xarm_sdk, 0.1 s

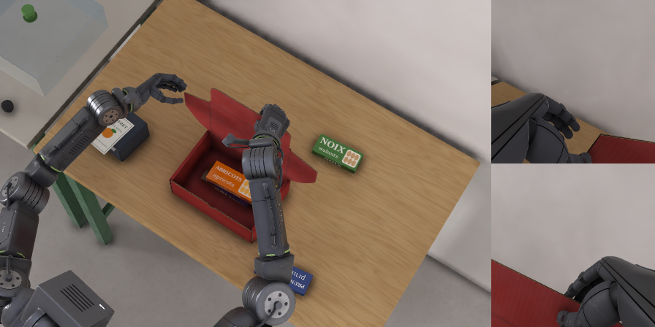R 722 -31 330, 31 42 -85, 94 0 35, 11, tips 13 25 104, 17 49 105, 3 49 105, -10 50 102, -23 51 92. L 726 213 198, 40 -85 -36, -91 -42 0, 28, tips 13 -19 104, 18 -60 105, 3 -59 105, -10 -60 102, -23 -62 92. Base. Camera -5 -433 1905, 35 21 -91, 55 -84 1
right.set_servo_cartesian([721.7, -31.5, 329.6, 157.9, -23.4, 99.1])
right.set_gripper_position(116)
right.move_thumb(13.1, 25.5, 104.0)
right.move_index(17.4, 49.2, 105.4)
right.move_middle(3.2, 48.9, 105.2)
right.move_ring(-10.2, 50.3, 102.0)
right.move_little(-22.9, 51.4, 91.7)
left.set_servo_cartesian([726.2, 213.4, 197.6, 180.0, -69.0, -64.8])
left.set_gripper_position(293)
left.move_thumb(12.7, -19.2, 104.0)
left.move_index(17.5, -60.0, 104.9)
left.move_middle(3.1, -59.3, 105.2)
left.move_ring(-10.2, -60.1, 102.2)
left.move_little(-22.9, -61.7, 91.7)
base.move(0.0, 0.0, 0.0)

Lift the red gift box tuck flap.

right.set_servo_cartesian([719.9, -31.2, 326.7, 156.8, -23.2, 99.5])
right.set_gripper_position(40)
right.move_thumb(13.0, 27.9, 104.0)
right.move_index(17.4, 43.7, 105.4)
right.move_middle(3.2, 43.9, 105.2)
right.move_ring(-10.2, 45.8, 102.0)
right.move_little(-22.9, 46.3, 91.7)
left.set_servo_cartesian([726.1, 213.6, 197.6, 179.6, -68.9, -64.4])
left.set_gripper_position(290)
left.move_thumb(12.9, -19.2, 104.0)
left.move_index(17.5, -59.2, 104.9)
left.move_middle(3.1, -59.9, 105.3)
left.move_ring(-10.2, -60.0, 102.2)
left.move_little(-23.0, -61.4, 91.6)
base.move(0.1, 0.2, 0.0)
